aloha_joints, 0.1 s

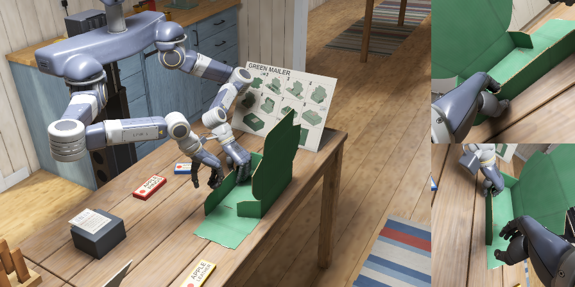R joints 49 89 -97 102 87 -58 -6, 460 -137 134, -6 -21 -98, 51 83 -21, 32, tips 15 24 125, 21 70 126, 4 71 126, -13 70 122, -27 72 109. L joints 40 59 -107 106 20 -70 77, 456 65 25, 0 -5 -100, -100 8 0, 0, tips 16 -39 123, 22 -51 126, 5 -50 124, -12 -48 122, -28 -49 109. Torso joints 537. Base. Camera 1187 -1051 959, -51 70 -50, 82 56 -6
[0.693, 1.033, -1.863, 1.851, 0.352, -1.226, 1.352, 0.00, 0.016, -0.039, 0.123, 0.022, -0.051, 0.126, 0.005, -0.050, 0.124, -0.012, -0.048, 0.122, -0.028, -0.049, 0.109, 0.848, 1.562, -1.697, 1.778, 1.525, -1.009, -0.108, 0.33, 0.015, 0.024, 0.125, 0.021, 0.070, 0.126, 0.004, 0.071, 0.126, -0.013, 0.070, 0.122, -0.027, 0.072, 0.109, 0.537, 0.000, 0.000, 0.000]

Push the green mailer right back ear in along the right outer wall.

[0.693, 1.029, -1.866, 1.855, 0.348, -1.231, 1.356, 0.00, 0.020, -0.072, 0.105, 0.019, -0.030, 0.114, 0.005, -0.042, 0.120, -0.011, -0.041, 0.119, -0.028, -0.049, 0.109, 0.848, 1.562, -1.697, 1.779, 1.525, -1.009, -0.108, 0.33, 0.015, 0.024, 0.125, 0.021, 0.070, 0.126, 0.004, 0.070, 0.126, -0.012, 0.070, 0.122, -0.027, 0.072, 0.109, 0.537, 0.000, 0.000, 0.000]
